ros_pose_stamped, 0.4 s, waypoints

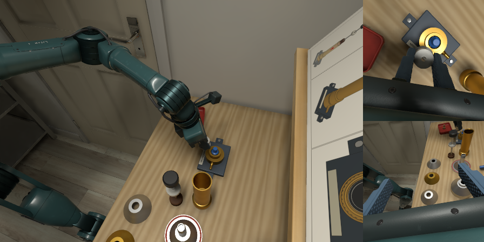R 443 -90 281, -22 88 -41, 97 26 4, 110. L 534 428 83, 30 17 -94, 51 -86 0, 29. Base. Camera 625 95 591, -28 58 -77, 94 35 -7
right_pose: {position: {x: 0.4431, y: -0.0898, z: 0.2811}, orientation: {x: -0.504, y: -0.672, z: -0.342, w: 0.421}}
right_gripper: {position: 0.1100}
left_pose: {position: {x: 0.5341, y: 0.4285, z: 0.0835}, orientation: {x: -0.949, y: -0.260, z: -0.172, w: 0.045}}
left_gripper: {position: 0.0289}
base: {forward: 0.0000, left: 0.0000, turn_left: 0.000}

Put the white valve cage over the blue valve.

right_pose: {position: {x: 0.4432, y: -0.0899, z: 0.2811}, orientation: {x: -0.504, y: -0.672, z: -0.342, w: 0.421}}
left_pose: {position: {x: 0.5676, y: 0.4277, z: 0.0720}, orientation: {x: -0.952, y: -0.247, z: -0.173, w: 0.045}}
left_gripper: {position: 0.0205}
base: {forward: -0.0001, left: 0.0001, turn_left: 0.000}
